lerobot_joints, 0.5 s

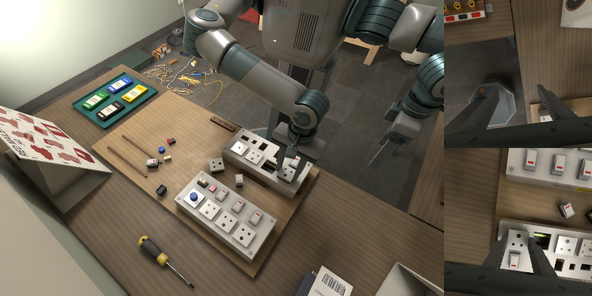R joints 96 -13 -102 78 -81 78 90, 517 225 88, 0 0 -100, 0 -100 0, 46. L joints 129 85 -120 139 98 -93 -37, 363 417 167, 0 0 -100, 100 0 0, 90. Torso joints 710. Base. Camera 950 320 727, -48 -39 -79, -60 80 -3
{"right_j1.pos": 96.2, "right_j2.pos": -13.5, "right_j3.pos": -101.9, "right_j4.pos": 77.6, "right_j5.pos": -81.4, "right_j6.pos": 78.3, "right_j7.pos": 89.6, "right_grip.pos": 36, "left_j1.pos": 128.9, "left_j2.pos": 84.8, "left_j3.pos": -120.2, "left_j4.pos": 138.7, "left_j5.pos": 98.4, "left_j6.pos": -93.2, "left_j7.pos": -36.7, "left_grip.pos": 70, "t1.pos": 709.8, "forward.pos": 0.0, "left.pos": 0.0, "turn_left.pos": 0.0}

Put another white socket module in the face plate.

{"right_j1.pos": 93.8, "right_j2.pos": -13.9, "right_j3.pos": -103.8, "right_j4.pos": 76.8, "right_j5.pos": -83.1, "right_j6.pos": 76.6, "right_j7.pos": 89.4, "right_grip.pos": 29, "left_j1.pos": 128.8, "left_j2.pos": 84.7, "left_j3.pos": -120.3, "left_j4.pos": 138.4, "left_j5.pos": 98.4, "left_j6.pos": -93.1, "left_j7.pos": -36.9, "left_grip.pos": 70, "t1.pos": 709.6, "forward.pos": 0.1, "left.pos": -0.1, "turn_left.pos": 0.0}
